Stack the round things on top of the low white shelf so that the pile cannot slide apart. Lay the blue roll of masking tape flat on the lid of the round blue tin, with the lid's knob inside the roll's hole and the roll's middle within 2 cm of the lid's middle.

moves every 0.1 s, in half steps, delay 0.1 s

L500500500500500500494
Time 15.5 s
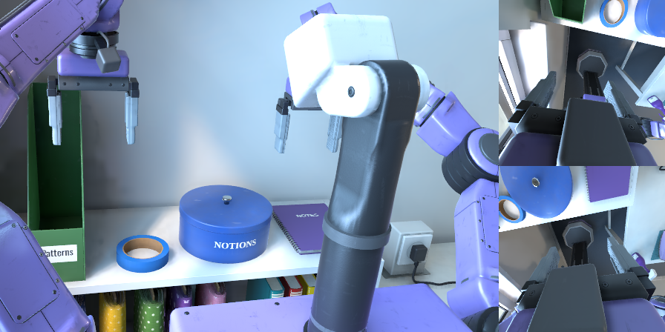C522 R533585489500600500596500527094e595570449 L446573444500600500596500527094e427554371

L506516510502508499500
L514540526507518498491
L523572547513530499500
L533598564515540498492
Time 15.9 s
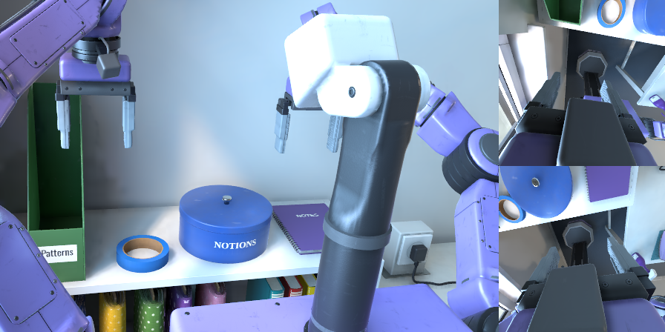C522 R533585488500600500596500527094e595570449 L447576446501600502597499522079e426555372

L540614578517544496500
L545622584518546494491
L548622589520546495500
L550622589520548495492
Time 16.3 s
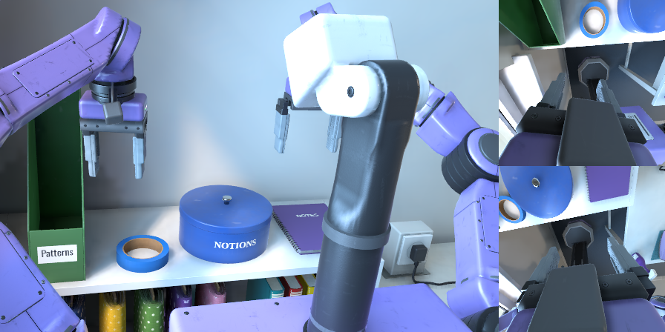C522 R532585489500600500596500527094e595570449 L453593458503599510600497499062e419563379

L550620589521548497500
L550622587519548497500
L547624582520548495500
L544630577520548495500
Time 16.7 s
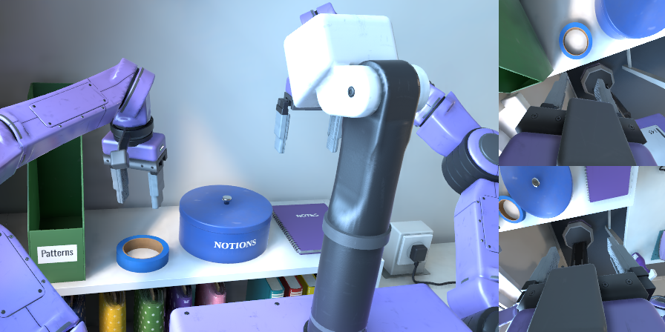C522 R533585489500600500596500527094e595570449 L461612472509598518596497473054e417571388

L537624565520548495500
L529612549519546497500
L517588529517540496500
L509564515515530498500
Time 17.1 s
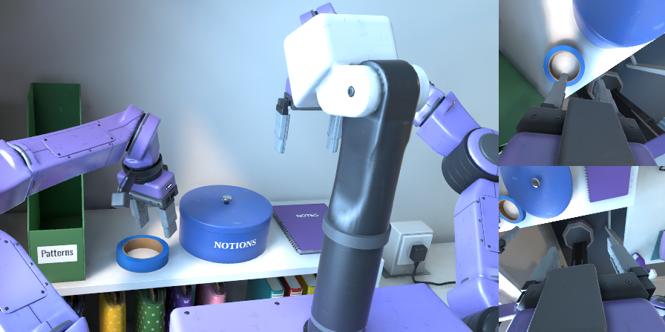C522 R533586489500600500596500527094e595570449 L467631482517596524586498450054e415580396

L505538505511520499500
hold
hold
hold
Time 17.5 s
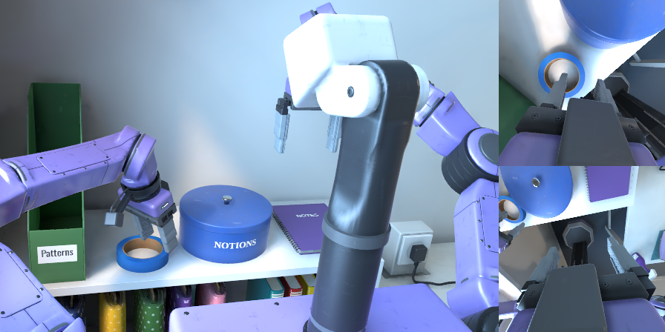C522 R532585489500600500596500527094e595570449 L467637483520594528580500440054e413585396

hold
L500500500
L500504500
L500516500
L500532498
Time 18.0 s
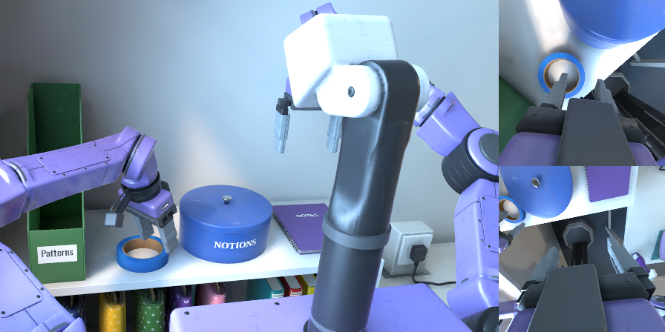C522 R533585489500600500596500527094e595570449 L467638483520594528580500440054e413585396

L500544498
L499550498
L498546500
L498538500
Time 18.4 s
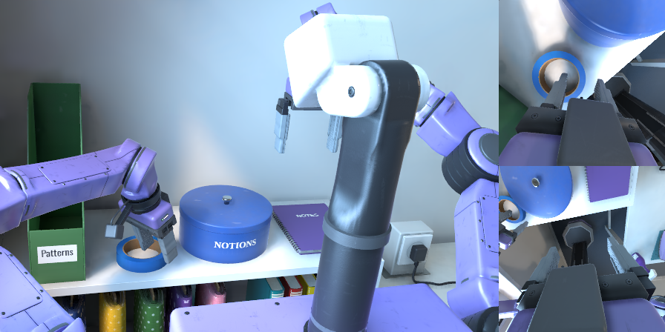C522 R533585489500600500596500527094e595570449 L468643483520594528580500440054e412587397

L500524500
L500516500
hold
hold
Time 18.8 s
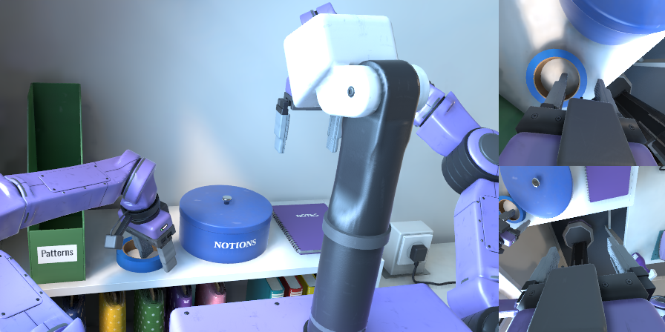C522 R533585489500600500596500527094e595570449 L467649483520594528580500440054e412589397

hold
L500500500500500500460
L500500500500500500460
L500500500500500500460
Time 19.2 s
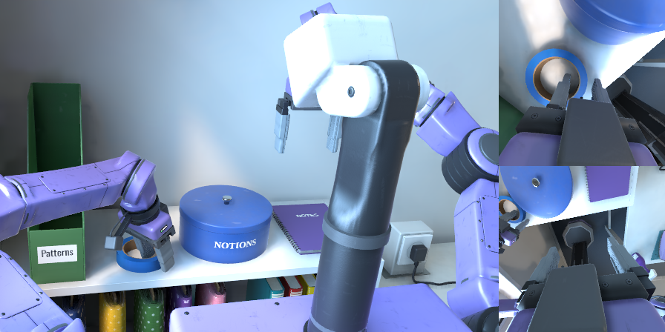C522 R533585489500600500596500527094e595570449 L467649483520594528580500440043e412589397

L500500498500500500483
hold
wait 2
L500478500
L502452500
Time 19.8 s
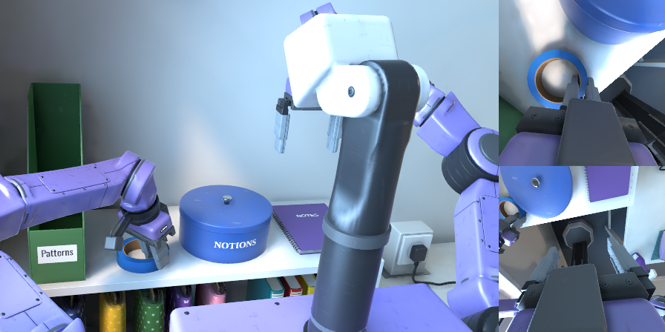C522 R533585489500600500596500527094e595570449 L467649483520594528580500440016e412589397

L503414503
L509388504
L524376512
L542378523
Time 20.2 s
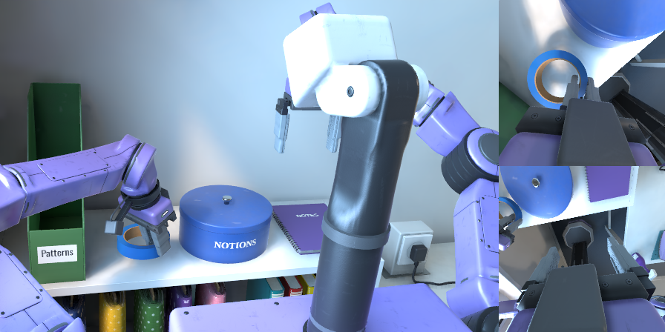C522 R532586489500600500596500527094e595570449 L468639483520594528580500440016e413585396

L566398540
L589422554
L605448566
L614468570
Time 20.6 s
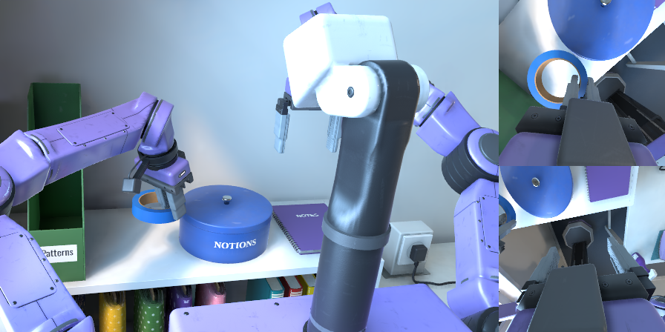C522 R532585488500600500596500527094e595570449 L474623487520594527580500440016e422578402

L618484571
L618492571
L605500564
L589504554
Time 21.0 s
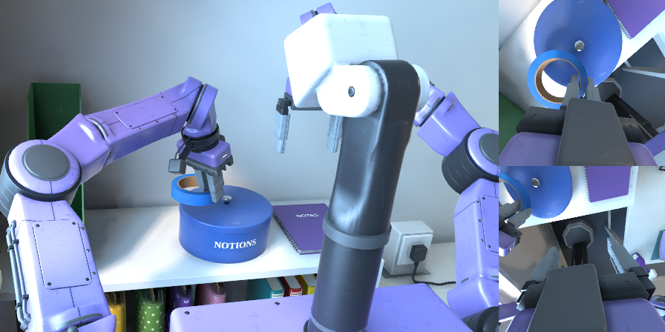C522 R533586489500600500596500527094e595570449 L494618499520594527580500440016e439576413

L566506540
L545506526
L523504514
hold
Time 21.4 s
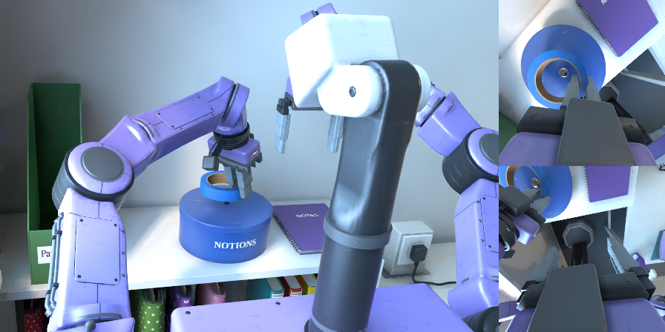C522 R533586489500600500596500527094e595570449 L506618507520594527580500440016e452579420

L501502502500500500500
hold
L500500500
hold
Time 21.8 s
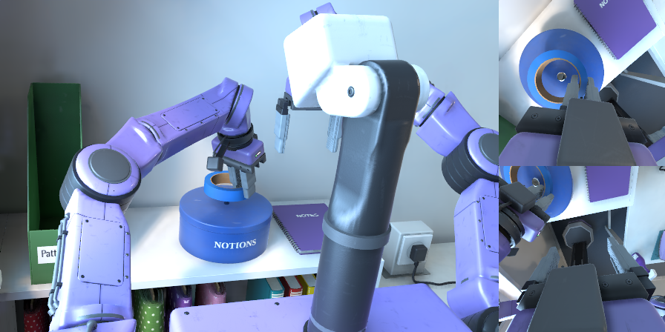C522 R532585489500600500596500527094e595570449 L507619507520594527580500440016e454579421

L500508500
L498522500
L498536500
L498540500
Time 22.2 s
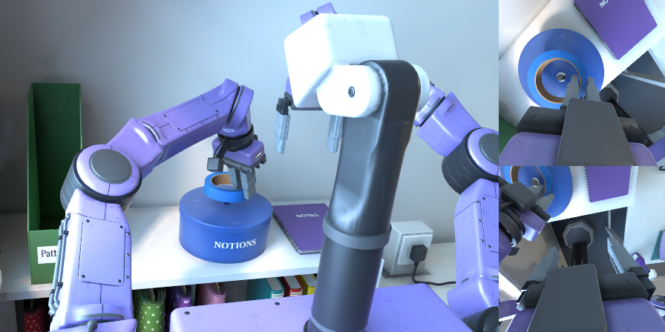C522 R533585489500600500596500527094e595570449 L507620508520594527580500440016e454580421

L498536500
L498526500
L500518500
hold
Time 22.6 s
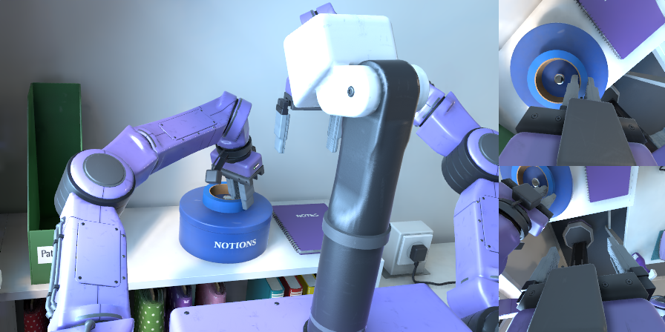C522 R533586489500600500596500527094e595570449 L507626508520594527580500440016e452582421

hold
hold
hold
L500502498500500500513
hold
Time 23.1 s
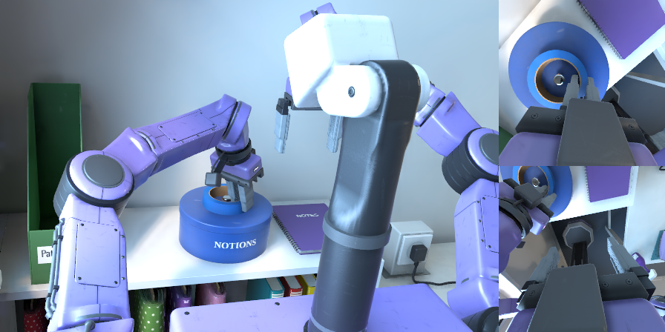C522 R533585489500600500596500527094e595570449 L507626508520594527580500440016e452582422

hold
hold
L500488500
L500468500
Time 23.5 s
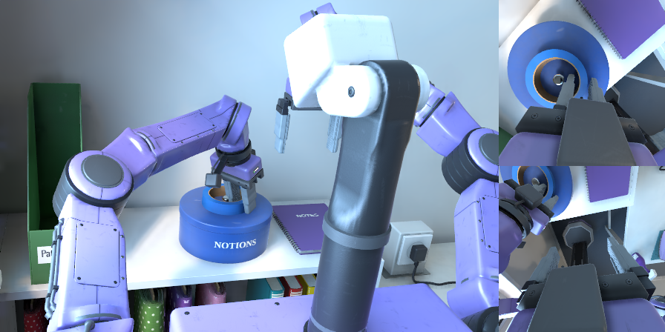C522 R533586489500600500596500527094e595570449 L507627507520594527580500440029e451582422

L499440498500500500540
L494414492500500500540
L481404477500500500540
L462414453500500500525
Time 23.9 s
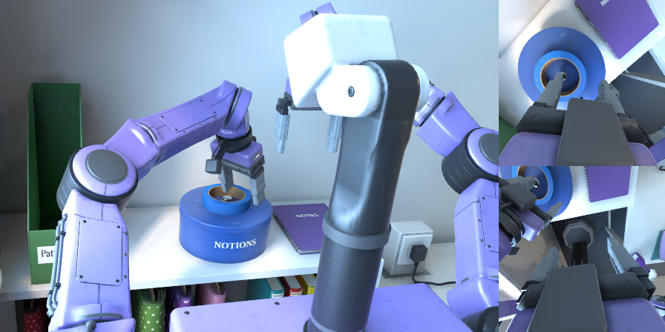C522 R533586489500600500596500527094e595570449 L507618507520594528580500440080e453580421

L443436432
L429460416
L427478415
L437490424
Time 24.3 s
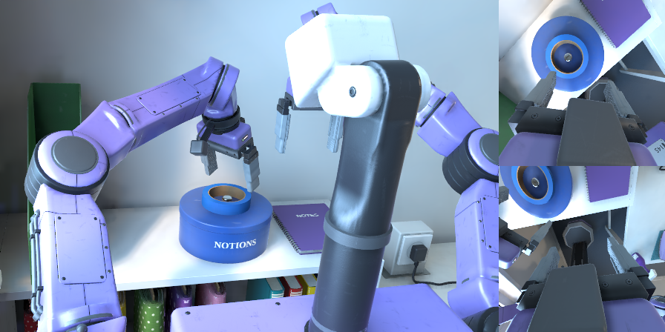C522 R533585489500600500596500527094e595570449 L498608497520594528580500440094e445573414

L455496443
L475500467
hold
hold
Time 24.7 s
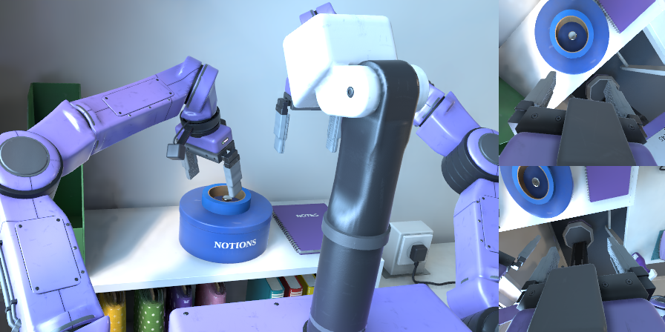C522 R532585488500600500596500527094e595570449 L491607488521594528580500440094e433571406

hold
hold
hold
hold
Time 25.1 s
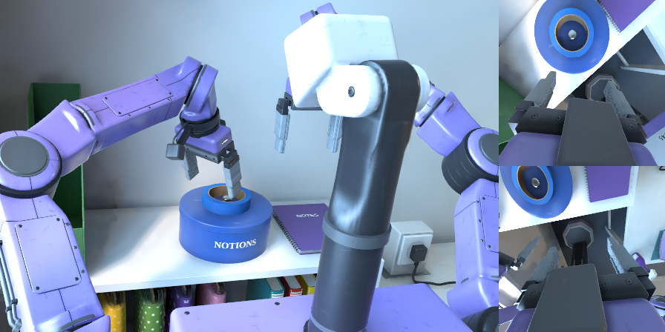C522 R533586489500600500596500527094e595570449 L491607488520594527580500440094e433571406

hold
hold
hold
hold
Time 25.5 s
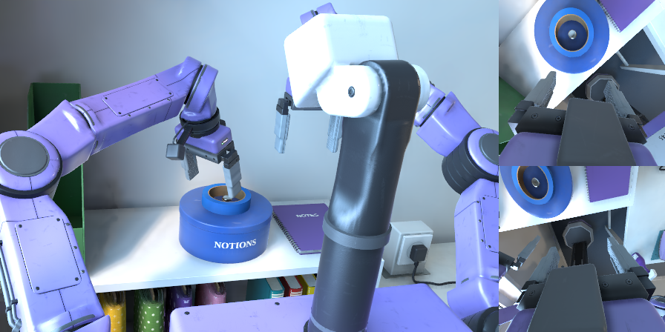C522 R533585489500600500596500527094e595570449 L491607488520594527580500440094e433571406

hold
hold
hold
hold
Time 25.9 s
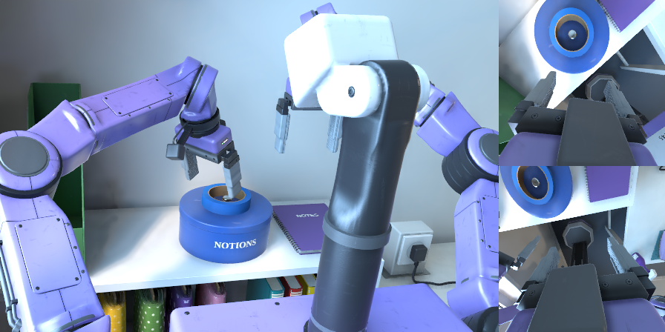C522 R533585489500600500596500527094e595570449 L491607488520594527580500440094e433571406

done
